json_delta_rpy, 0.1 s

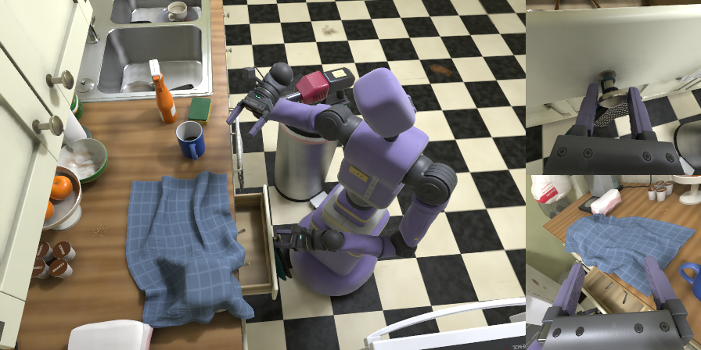R 309 -310 413, 97 6 -25, 1 -98 -17, 68. L 358 -119 31, 41 -80 -44, -89 -46 0, 33. Camera 740 97 1155, -41 -31 -86, -64 77 2

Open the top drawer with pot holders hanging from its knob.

{"left": {"position": {"x": -12.4, "y": 12.4, "z": 0.1}, "grip": 0.00}}
